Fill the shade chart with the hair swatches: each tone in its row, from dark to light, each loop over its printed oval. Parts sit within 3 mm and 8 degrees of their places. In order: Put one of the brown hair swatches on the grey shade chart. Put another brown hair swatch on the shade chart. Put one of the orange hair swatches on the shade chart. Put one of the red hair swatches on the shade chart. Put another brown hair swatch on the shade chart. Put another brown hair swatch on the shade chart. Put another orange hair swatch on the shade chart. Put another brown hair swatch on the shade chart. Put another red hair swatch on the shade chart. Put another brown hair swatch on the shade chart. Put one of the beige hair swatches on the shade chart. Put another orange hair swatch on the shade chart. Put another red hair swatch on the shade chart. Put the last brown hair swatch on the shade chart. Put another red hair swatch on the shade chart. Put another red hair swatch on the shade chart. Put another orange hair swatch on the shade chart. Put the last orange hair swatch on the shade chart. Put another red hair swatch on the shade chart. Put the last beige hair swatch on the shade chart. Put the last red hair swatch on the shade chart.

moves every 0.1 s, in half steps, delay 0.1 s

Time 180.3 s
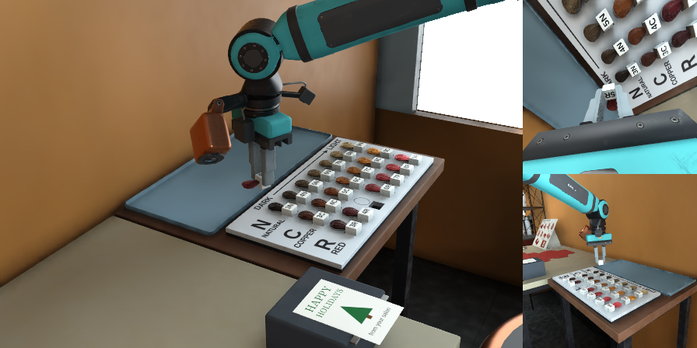C528 R500628493500600500546500411021

R653498487500604500500
R655506486500606500500
R653516487500604500500
R642526488500598500500
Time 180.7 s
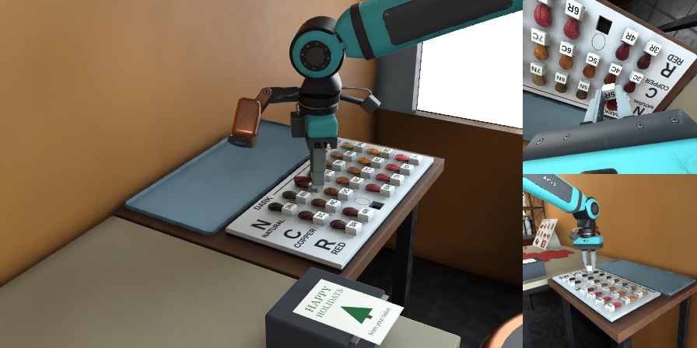C528 R524629491500600500491500400021

R628532489502586499500
R599534491501568497500
R572534494501548497500
R543524496500528500500
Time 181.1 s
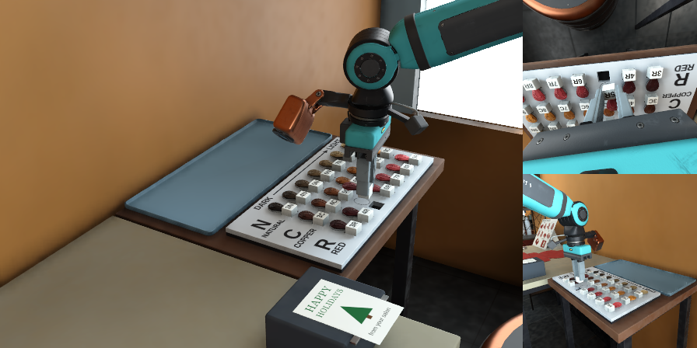C528 R541634490500600500451500413021

R522512498500514500500
hold
hold
hold
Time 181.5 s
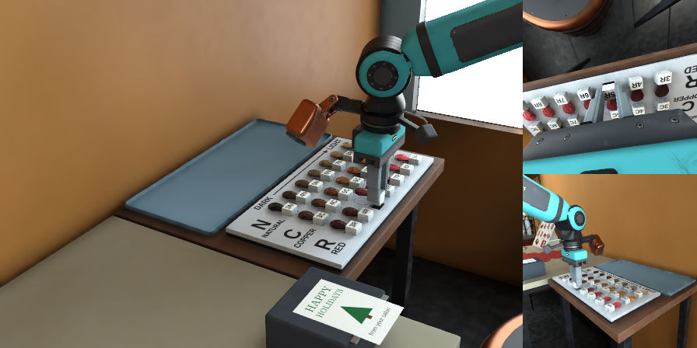C528 R544636490500600500446500416021

hold
R502502499
R501508502
R501518502
R501522502
R502520499
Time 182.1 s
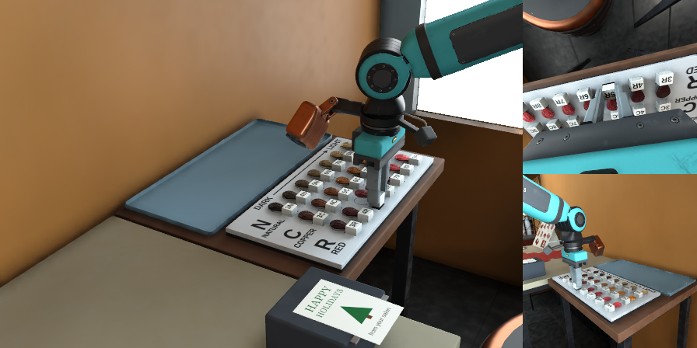C528 R544638490500600500446500416021

R502512499501500502511
hold
hold
R502498499500500500500
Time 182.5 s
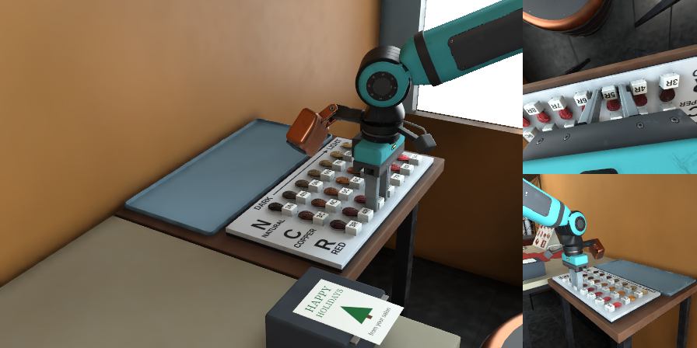C528 R544640490500600500446500416032

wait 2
R500478500
R503458501500500500528
R505432504
R510414508
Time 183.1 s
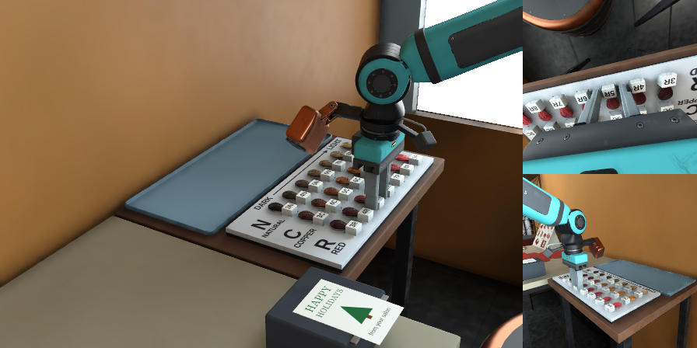C528 R544637490500600500446500416055

R517402515
R523396521
R529400527
R531408530
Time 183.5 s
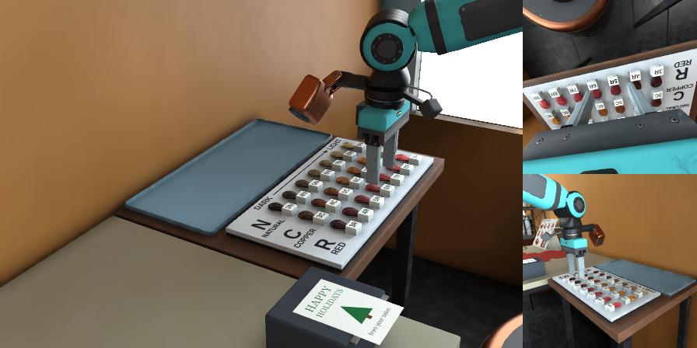C528 R546622492500600500446500416060

R531420530
R530432528
R524450523
R520464516
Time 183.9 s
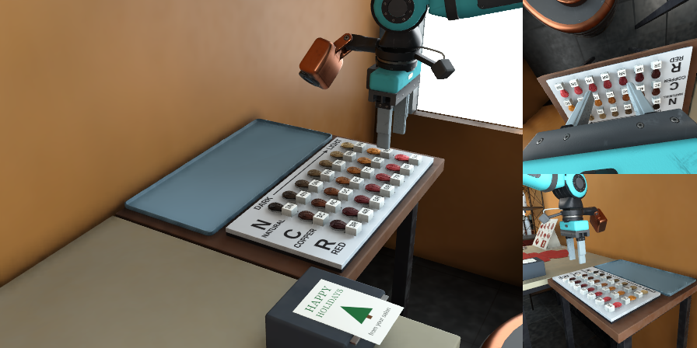C528 R550609497500600500446500416060

hold
R508490505
hold
hold
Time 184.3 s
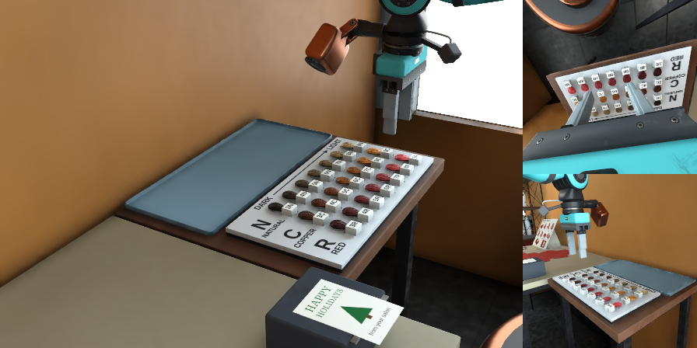C528 R552606499500600500446500416060

hold
hold
hold
hold
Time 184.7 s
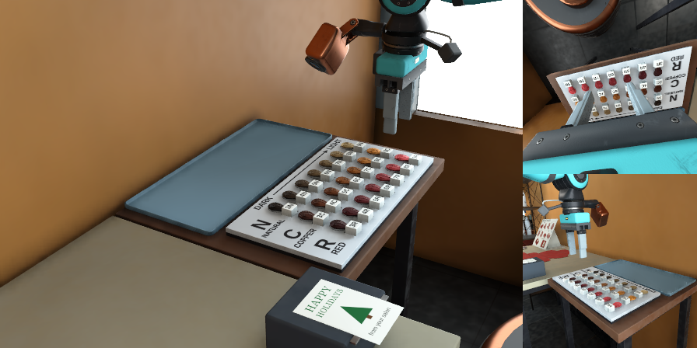C528 R552606499500600500446500416060

hold
hold
hold
hold
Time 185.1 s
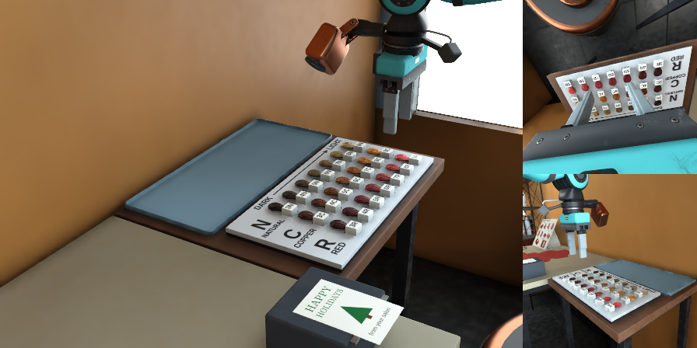C528 R552606499500600500446500416060

done
